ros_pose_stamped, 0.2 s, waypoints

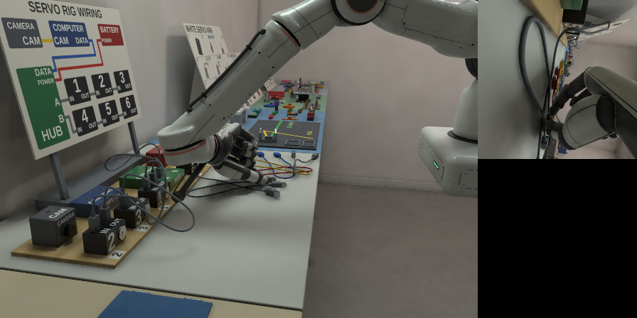R 557 15 22, -73 -46 -50, 47 -87 12, 0, tips 27 55 175, 31 87 178, 8 53 98, -14 52 85, -30 52 79. Base. Camera 393 976 344, 22 -94 -28, -97 -23 1
pose: {position: {x: 0.5567, y: 0.0147, z: 0.0216}, orientation: {x: 0.847, y: 0.184, z: -0.469, w: 0.172}}
gripper: {position: 0.0000}
thumb: {thumb_x: 0.0273, thumb_y: 0.0549, thumb_z: 0.1747}
index: {index_x: 0.0312, index_y: 0.0870, index_z: 0.1777}
middle: {middle_x: 0.0079, middle_y: 0.0525, middle_z: 0.0977}
ring: {ring_x: -0.0139, ring_y: 0.0522, ring_z: 0.0850}
little: {little_x: -0.0300, little_y: 0.0522, little_z: 0.0795}
base: {forward: 0.0000, left: 0.0000, turn_left: 0.000}

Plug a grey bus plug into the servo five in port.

pose: {position: {x: 0.5561, y: 0.0141, z: 0.0202}, orientation: {x: 0.846, y: 0.183, z: -0.470, w: 0.173}}
thumb: {thumb_x: 0.0298, thumb_y: 0.0623, thumb_z: 0.1723}
index: {index_x: 0.0307, index_y: 0.0806, index_z: 0.1759}
ring: {ring_x: -0.0140, ring_y: 0.0515, ring_z: 0.0857}
little: {little_x: -0.0291, little_y: 0.0523, little_z: 0.0794}
